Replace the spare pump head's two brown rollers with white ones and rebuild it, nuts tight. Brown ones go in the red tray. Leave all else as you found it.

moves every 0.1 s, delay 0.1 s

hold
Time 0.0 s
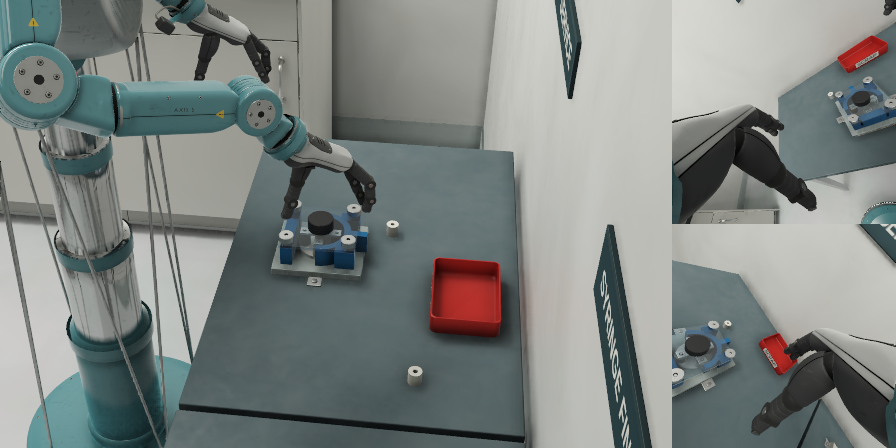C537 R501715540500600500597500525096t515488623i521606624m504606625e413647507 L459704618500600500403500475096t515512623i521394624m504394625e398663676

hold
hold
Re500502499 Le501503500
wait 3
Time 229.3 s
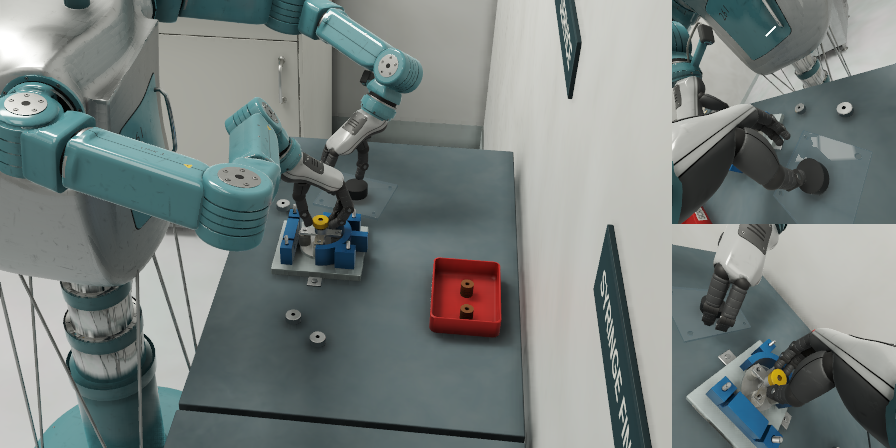C537 R499748576500600500599500512027t515526625i524567625m506568625e472688503 L509754614500600500578500562051t515486624i523420626m506420625e482696675

R499501500500443501500t499499499
R500500500501452501500t500498500e493473483
R501499500502461500500i500501500
R501499500501466500500m500501500
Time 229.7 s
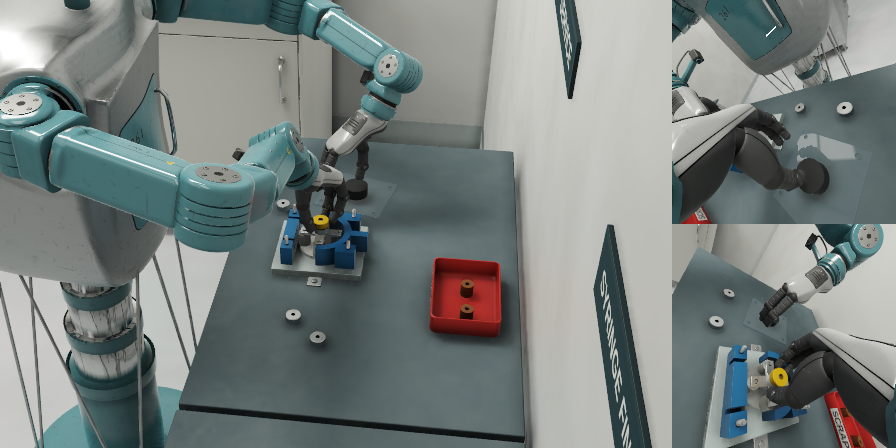C537 R498749576500600499565501576029t515525624i524568625m506568625e467679491 L509754614500600500578500562051t515486624i523420626m506420625e482696675

R501499499500468500500
R502499500500470500500
R501500501501471500500e501520501
R500500500501470500500e499535499
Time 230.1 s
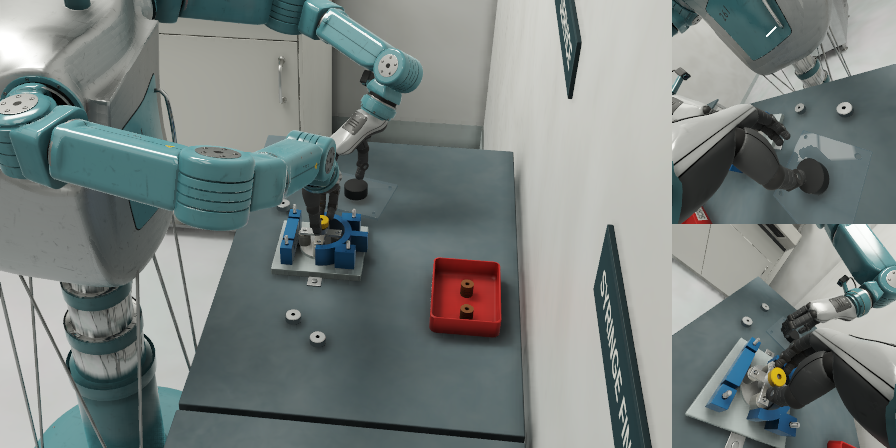C537 R499748576500600499524501597030t515524625i524569625m506569625e468672492 L509754614500600500578500562051t515486624i523420626m506420625e482696675

R500501499500464500500e502541509
R500501500500454500500
R500501500500447500500
R500500501500443499500
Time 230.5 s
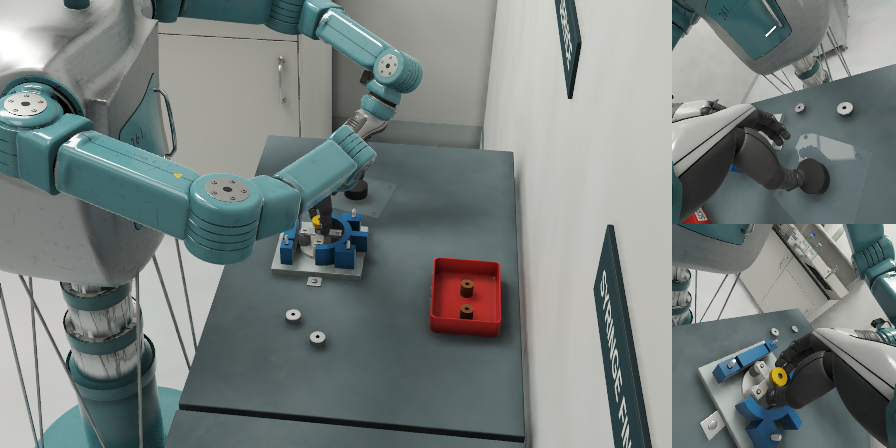C537 R499748576499600500467500594030t515524625i524569625m506569625e469687496 L509754614500600500579500562051t515486624i523420626m506420625e482696675

R500500501500442499500e516500555
R500500500500442500500
R500500500499447499500
R500500500499455499500
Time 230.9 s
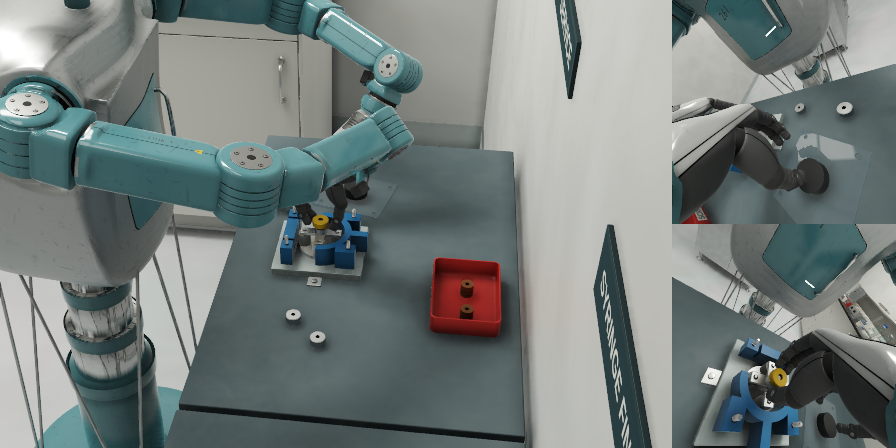C537 R498748577499600501408498539030t515524625i524569625m506569625e475689518 L509754614500600500579500562051t515486624i523420626m506420625e482696675

R501499500498469499500
R501500500499486499500
hold
hold
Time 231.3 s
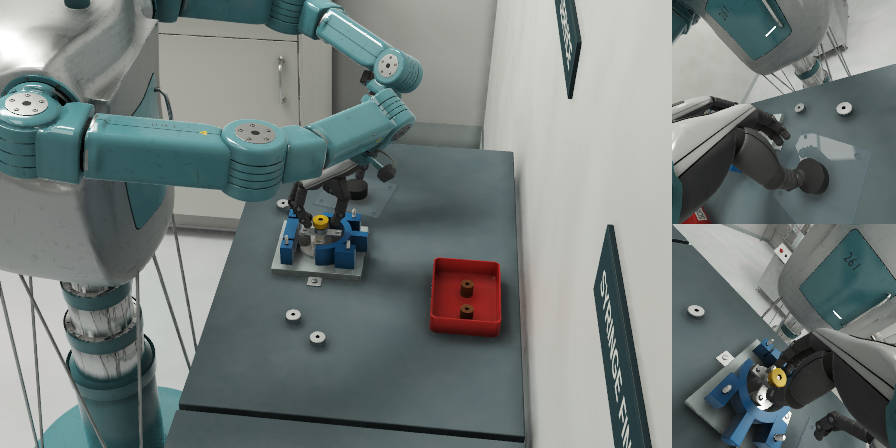C537 R499748577499600501400499503030t515524625i524569625m506569625e475689531 L509754614500600500579500562051t515486624i523420626m506420625e482696675

R500500499499500500500
hold
hold
Rt500504499i500498500m500498500
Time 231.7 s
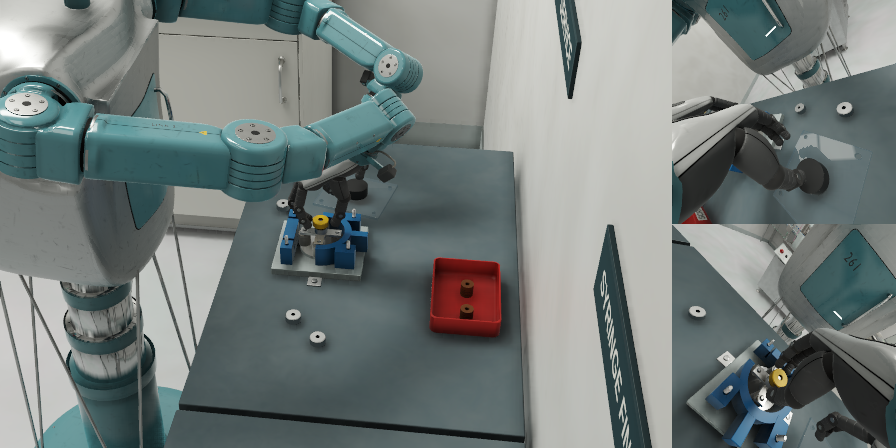C537 R499748576499600500400499503030t515524625i524569625m506569625e475689531 L509754614500600500578500562051t515486624i523420626m506420625e482696675

R501500500500501499500t500507499i500492500m500493500
R501500501500503499500t500506500i500490500m500490501e501496498
R500500500500506500500i500498500m500500501
R500500500500517500500t500502499i499498499m500499499
R501501500500530500500t501509497i498496498m500497497
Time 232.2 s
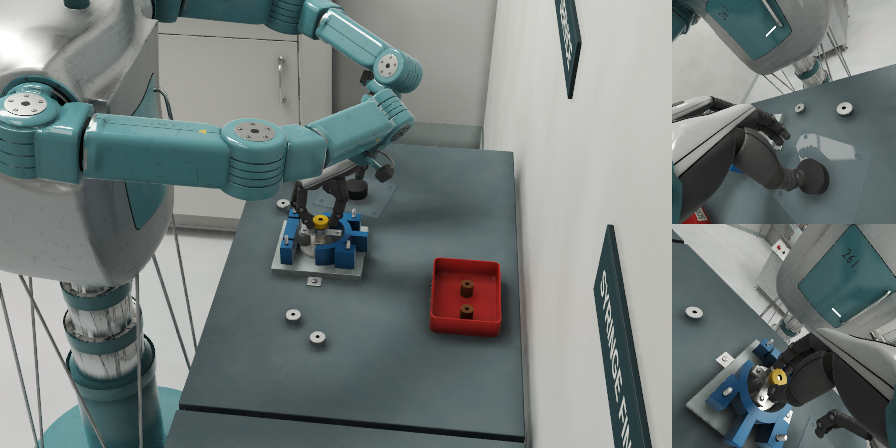C537 R498748576500600500400500508022t515528625i525564626m506565627e476688530 L509754614500600500578500562051t515486624i523420626m506420625e482696675

R501501500500543500500t502514496i498493498m500493497e495503456
R500500500501552500500t502511497
R500500500501556500500t502512497i499492498
R501500500501556500500t501513496m500493497e484496446
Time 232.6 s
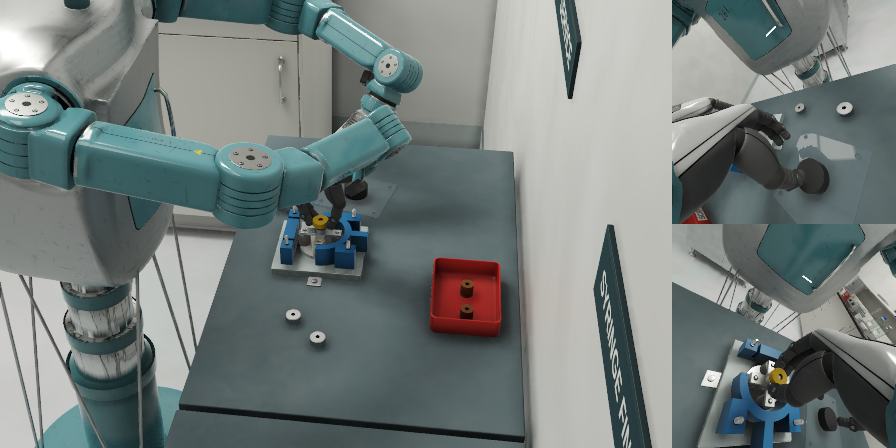C537 R499748576500600499421501561021t515530624i524565625m506565625e474689513 L509754614500600500578500562051t515486624i523420626m506420625e482696675

R501499500501554500500t501514496i499491497
R501499500500551500500e487479464
R500500500501544500500
R500500500501537500500e494474485
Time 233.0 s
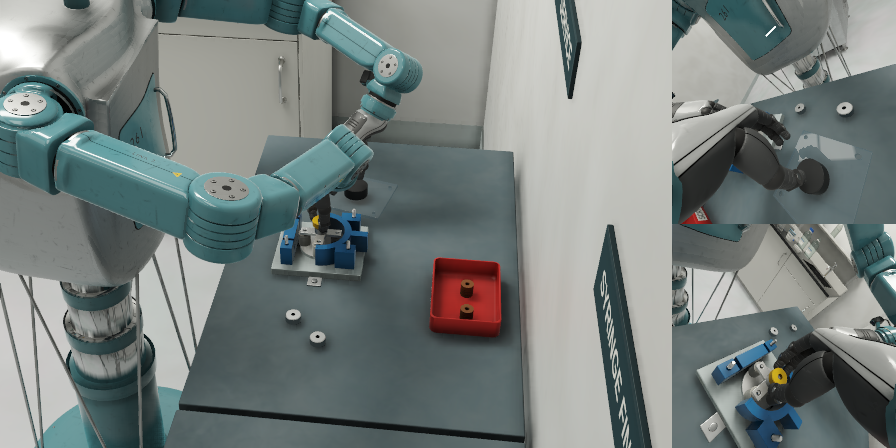C537 R498749576500600499487501599020t516530624i525564625m507565625e468685494 L509754614500600500578500562051t515486624i523420626m506420625e482696675

R501499500501532500500
R500499500500531500500e500476500
R500500500500532501500
R500500500500533501500
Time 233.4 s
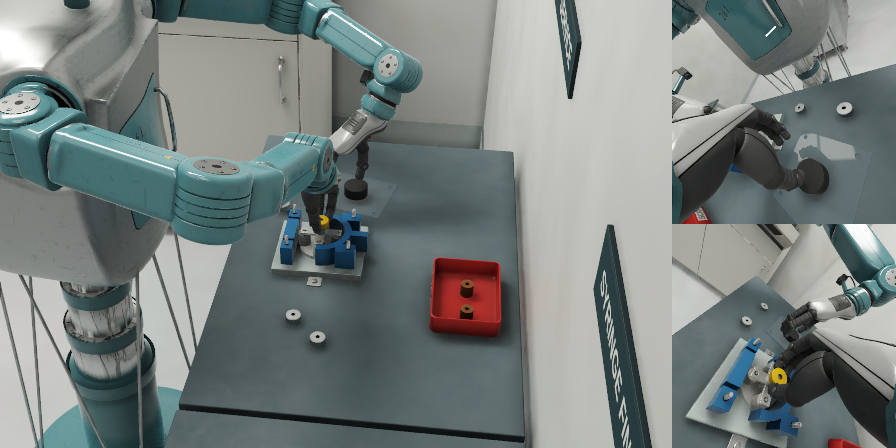C537 R498749576500600499537501593020t515530624i525564625m507565625e467675491 L509754614500600500578500562051t515486624i523420626m506420625e482696675

R500500500501534500500
R500500500500540499500
R501500500500549500500e509520519
R501500501500555500500
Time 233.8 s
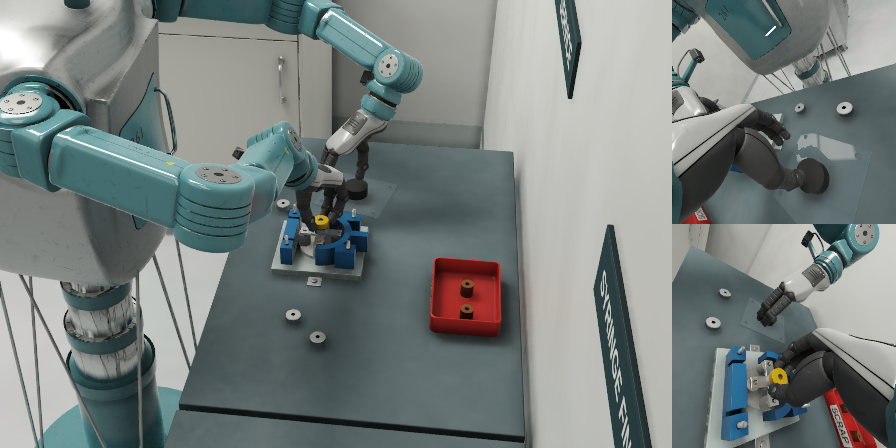C537 R498749576500600499578501563020t515530624i525564625m507565625e467680491 L509754614500600500578500562051t515486624i523420626m506420625e482696675

R501499500500557499500e515518540
R501499500500552499500
R501500500500544500500e509513538
R501499500500529500500
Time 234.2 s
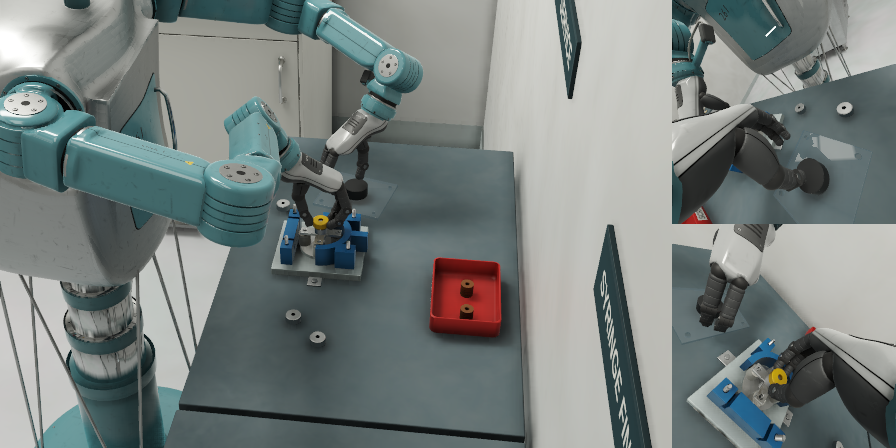C537 R498749577500600500599500490020t515529624i525564625m507565625e472688506 L509754614500600500578500562051t515486624i523420626m506420625e482696675

R501499500499513500500
Rt503515496i498493499
hold
hold
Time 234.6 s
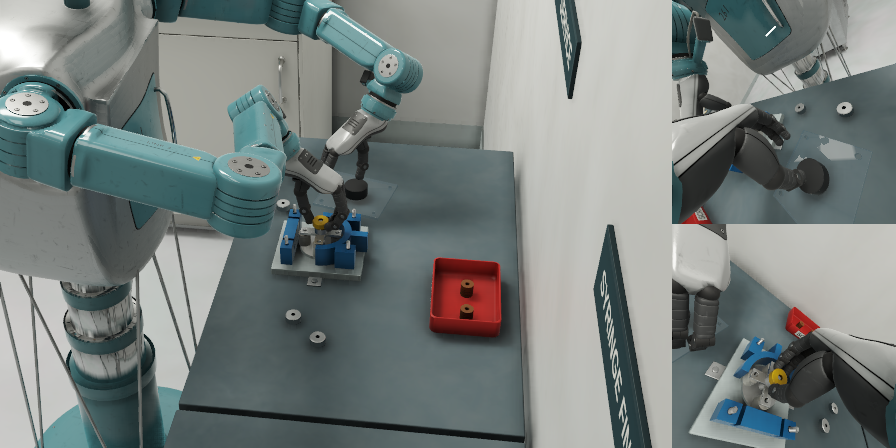C537 R498748577500600500593500464020t514529624i524564625m507565625e474691513 L509754614500600500579500562051t515486624i523420626m506420625e482696675

Rt502511497i499495498m499496498
R501500499500497500500t500503499i500499499m500499499
R501500499500484500500t500499500i500501500m500501500
R501500499500470500500t500499500i500502500m501502500
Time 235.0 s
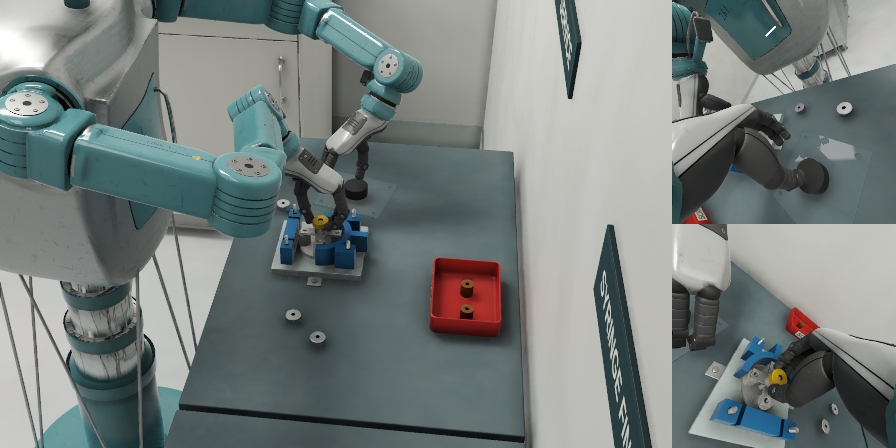C537 R498748577500600500594500466021t515528624i524564625m506565624e474690513 L509754614500600500578500562051t515486624i523420626m506420625e482696675

R500500499500457500500t500499500i500502500m500503500e491485462
R499500499500447500500t499499500i500503500m500503500
R499500499500443500500t499499499i500503500e485480459
R499501500500443501500
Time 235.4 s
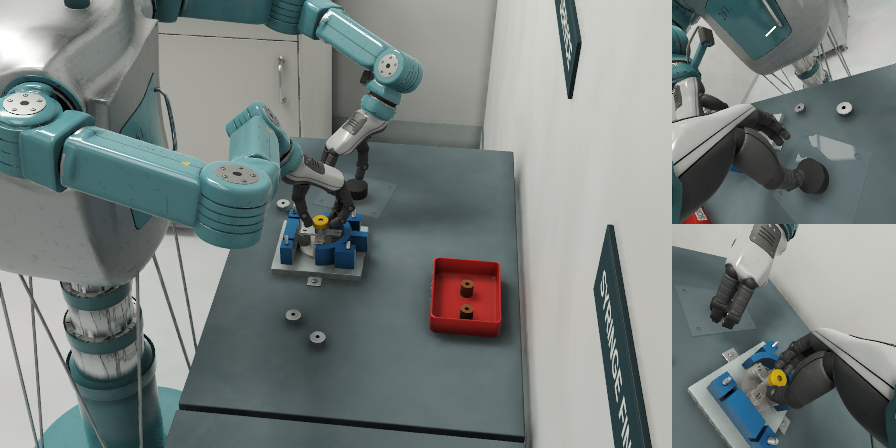C537 R499748576500600499597500522027t515525624i524566625m507568624e470685499 L509754614500600500578500562051t515486624i523420626m506420625e482696675

R499500500501452501500t500499500i500502500e492472482
R500499500502462500500m500501501
R500499500501467500500
R500500500500469500500
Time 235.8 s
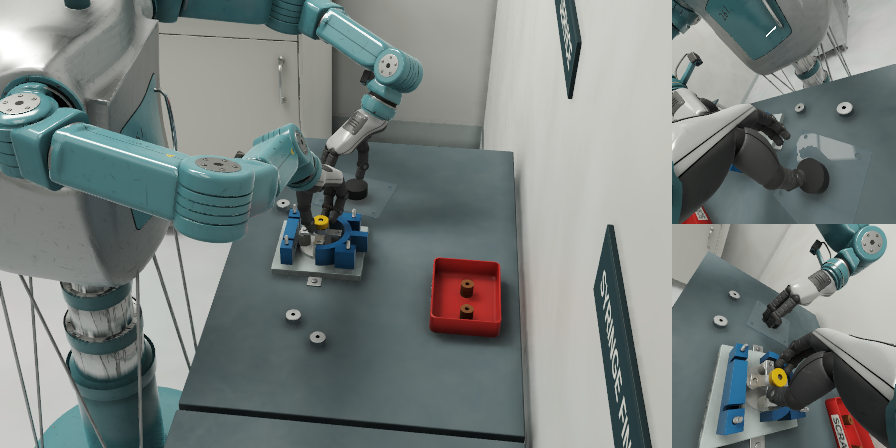C537 R498749576500600499560501580030t515524624i524569625m507569625e467675491 L509753614500600500578500562051t515486624i523420626m506420625e482696675

R502499500500471500500
R502499500500472500500e500521498
R500500500501471500500e499538497
R499501499500467500500e500544503
